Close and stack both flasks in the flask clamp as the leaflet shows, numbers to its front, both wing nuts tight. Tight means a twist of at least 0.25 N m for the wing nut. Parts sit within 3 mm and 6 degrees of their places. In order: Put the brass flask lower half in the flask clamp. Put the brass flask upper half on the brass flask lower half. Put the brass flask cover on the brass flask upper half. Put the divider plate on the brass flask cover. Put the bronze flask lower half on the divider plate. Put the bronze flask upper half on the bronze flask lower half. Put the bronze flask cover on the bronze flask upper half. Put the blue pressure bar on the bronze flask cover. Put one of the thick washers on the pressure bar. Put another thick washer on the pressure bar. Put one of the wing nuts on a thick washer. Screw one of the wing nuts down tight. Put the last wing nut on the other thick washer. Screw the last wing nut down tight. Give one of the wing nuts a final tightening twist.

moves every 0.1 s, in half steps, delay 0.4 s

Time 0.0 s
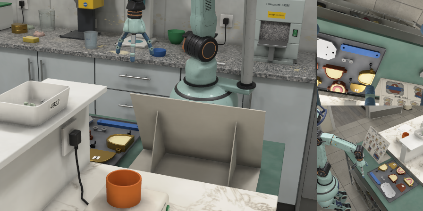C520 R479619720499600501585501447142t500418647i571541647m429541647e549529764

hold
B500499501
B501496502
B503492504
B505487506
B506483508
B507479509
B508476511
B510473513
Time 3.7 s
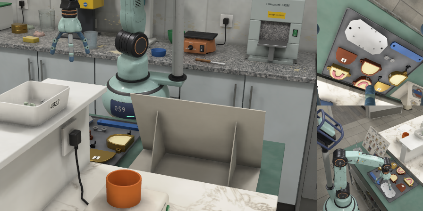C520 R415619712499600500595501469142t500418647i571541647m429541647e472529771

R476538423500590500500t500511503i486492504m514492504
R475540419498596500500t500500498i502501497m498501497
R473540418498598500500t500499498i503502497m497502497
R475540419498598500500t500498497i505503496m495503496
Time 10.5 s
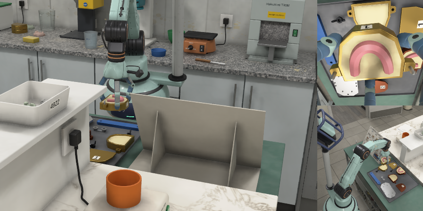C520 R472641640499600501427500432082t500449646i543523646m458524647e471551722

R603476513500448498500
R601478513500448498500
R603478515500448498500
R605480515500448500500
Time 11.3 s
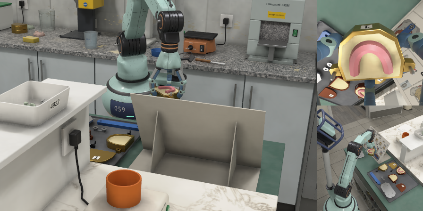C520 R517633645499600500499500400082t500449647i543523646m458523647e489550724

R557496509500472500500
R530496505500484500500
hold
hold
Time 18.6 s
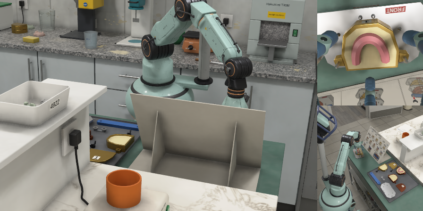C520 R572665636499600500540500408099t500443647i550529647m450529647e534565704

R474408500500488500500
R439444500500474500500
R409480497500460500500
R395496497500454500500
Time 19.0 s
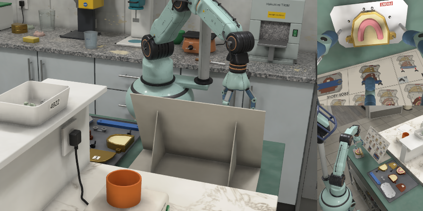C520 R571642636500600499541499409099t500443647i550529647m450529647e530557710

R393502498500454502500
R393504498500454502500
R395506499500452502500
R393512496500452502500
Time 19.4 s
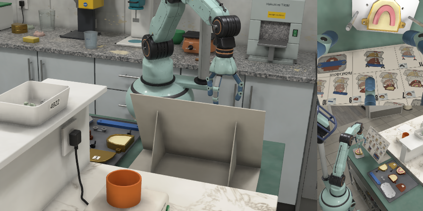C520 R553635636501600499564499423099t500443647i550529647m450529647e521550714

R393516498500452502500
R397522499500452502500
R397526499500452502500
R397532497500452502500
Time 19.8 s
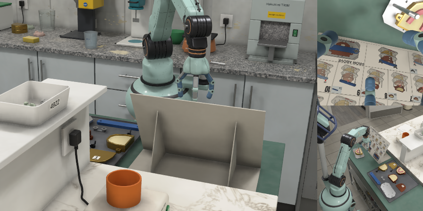C520 R530636636500600499587499451099t500443647i550529647m450529647e511547717

R399536497500452502500t500499500
R401540498500452502500
R401542498500452502500
R405546498500452502500
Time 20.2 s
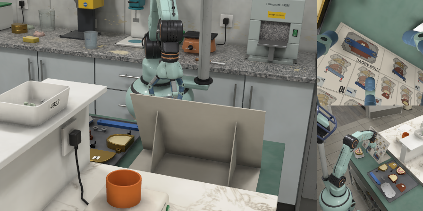C520 R507642636500600500599500485099t500443647i550529647m450529647e503547717

R405554498500450500500
R411562499500448500500
R425564498498450502500
R449560500498458502500
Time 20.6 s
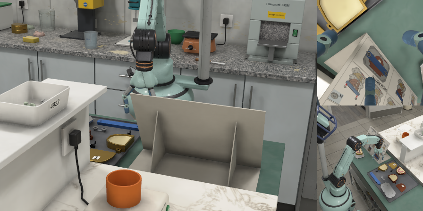C520 R486651636500600500598500521100t500442647i550529647m450529647e495550713

R473550502500470502500
R490528500500484502500
hold
hold
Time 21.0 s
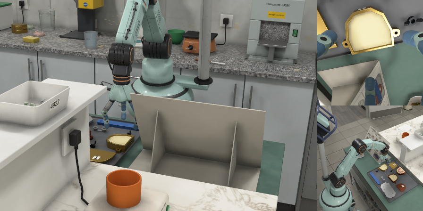C520 R470665636500600500584500554100t500442647i550529647m450529647e488556708

hold
R502512500
R502524500
R500532500
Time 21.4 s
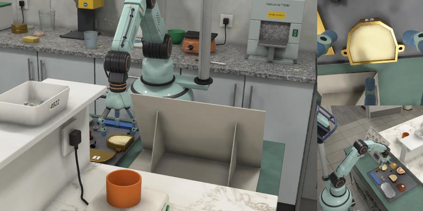C520 R468668636500600500580500560100t500442647i550529647m450529647e487558706

R500534500
R500530502
R500526502
R500516500
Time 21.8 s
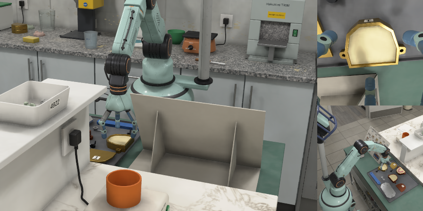C520 R468673636500600500580500560100t500442647i550529647m450529647e487560705

R500506500
hold
Rt500506500i495497500m505497500
Rt500512500i490494500m510494500
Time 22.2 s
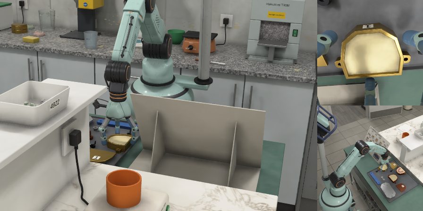C520 R468678637500600500580500560100t500442647i550529647m450529647e486562703

Rt500511500i490494500m510494500
Rt500507500i490494500m505497500
Rt500499500i494496499m506496499
Rt500509499i481489497m519489497
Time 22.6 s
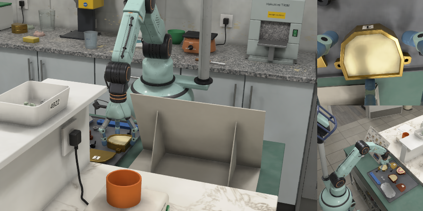C520 R468678637500600500580500560089t500448647i545526647m454526647e486562703

Rt500520496i470483491m531483491
Rt500523495i468482490m532482490
Rt500522496
Rm531483491
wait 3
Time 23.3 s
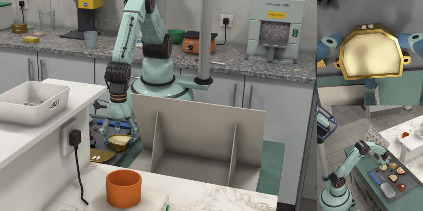C520 R469678637500600500580500560083t500451646i543524647m457524646e486562703

hold
R498498500
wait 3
R500476500
R502450500500502500500
R508422499500512500500
R520406501500526500500
R542404501500538500500
R563416500500546500500
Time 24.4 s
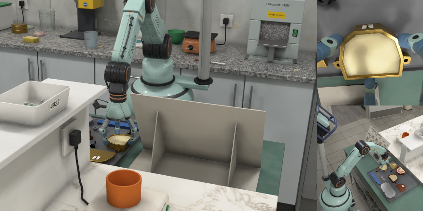C520 R468677637500600500580500560083t500451647i543524647m457524646e486561703

R579428501500550500500
R587436502500548498500
R589444503500546498500
R593448501500546498500
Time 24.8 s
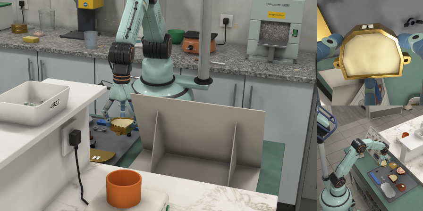C520 R475656637499600500591501541083t500451647i543524647m457524646e492551712

R595452502500544498500
R597456502500544498500
R597460502500546498500i469481490
R599464502500548498500
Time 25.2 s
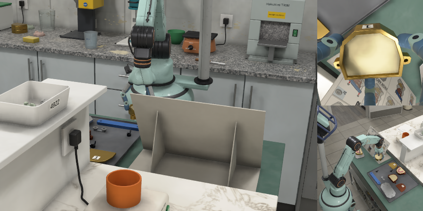C520 R491645637499600499600501509083t500451647i542524647m457524646e498547716

R601472503500546500500
R603476501500546500500
R603482501500546498500
R605488503500544498500
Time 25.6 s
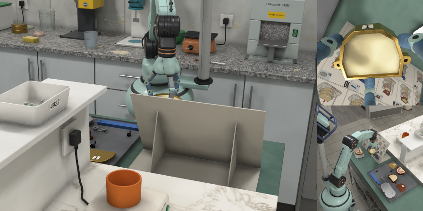C520 R515634637499600499596501471083t500451647i543524647m457524646e507545719

R603492503500544498500
R605496503500546498500
R605498501500544498500
R601506503500542500500
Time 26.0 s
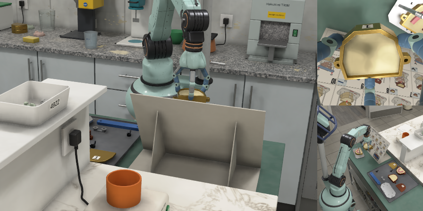C520 R537630637499600500580501440083t500451647i543524647m457524646e515547717

R583532502498536500500
R561560502498526498500
R530574501500514498500
R508580499
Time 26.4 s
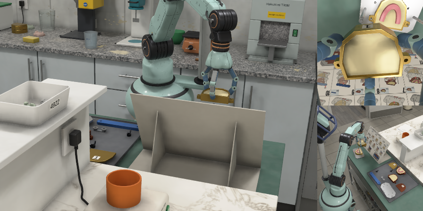C520 R561630636499600500555501417083t500451647i543524647m457524646e526553713

R498582500
R496582501
R498572502498500500500
R500556502
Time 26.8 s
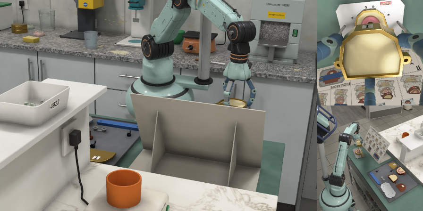C520 R572641637499600500541500409083t500451647i543524647m457524646e531557710

R500530500
hold
hold
hold
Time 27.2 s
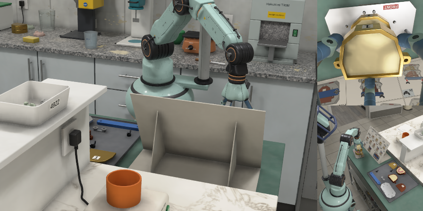C520 R572661636499600500541500409083t500450647i543524647m457524646e533563705

R500502500
R500510500
R498514500
R498514500
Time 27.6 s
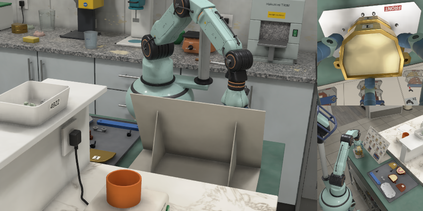C520 R572664636499600500541500409083t500450647i543524647m457524646e533564705

R500514502
R500514500
R500508500
hold
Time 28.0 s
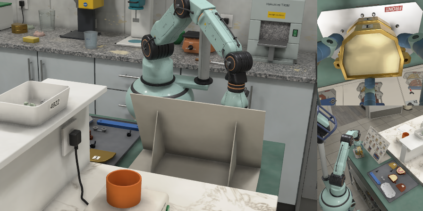C520 R572666636499600500541500409082t500450647i543524647m457524646e534565704

hold
R500500500t500511498i484490497m516491497
Rt500499500i500500501m500500501
Rt500498500i502501500m498501500
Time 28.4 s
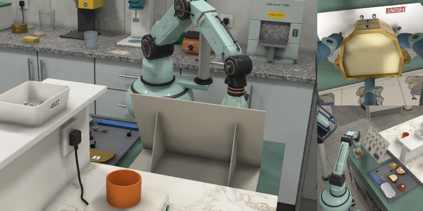C520 R572669636499600499541500409082t500450647i543524647m457524646e534566703

Rt500497500i503502500m497502500
Rt500494500i506504500m494504500
Rt500494500
Rt500497500m497503500
Ri501501500
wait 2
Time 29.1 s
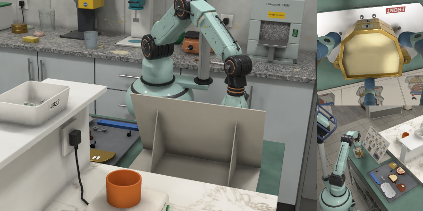C520 R572669636499600499541500409095t500444646i548527647m452527647e534566703

R500472500
R500442500
R500416500
R500400500
R500390500
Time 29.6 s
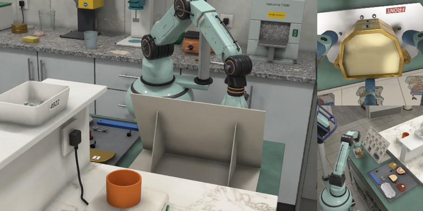C520 R572667636499600500541500409099t500443646i550529647m450529647e534565704

R492398501502504498500
R459426503502520498500
R422458507500536500500
R401482510500546500500
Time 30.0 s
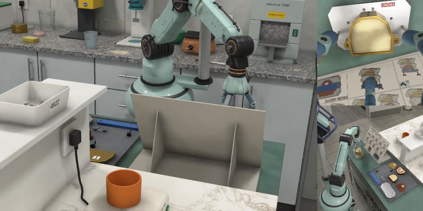C520 R571646636499600499541499409099t500443646i550529647m450529647e531558709

R391494510502550500500
R391500510502552500500
R393502509502552502500
R393504511502550502500
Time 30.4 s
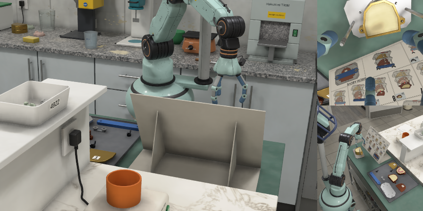C520 R557635638501600499518499402099t500443646i550529647m450529647e522550715

R393506511500550502500
R393510511500550502500
R393514509500550502500
R391518508502552500500
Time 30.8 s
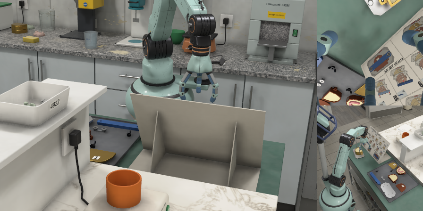C520 R533635641500600500479500402099t500443646i550529647m450529647e511544720

R395522509502552500500
R395526509500552502500
R396530505500552502500
R397534495500554502500
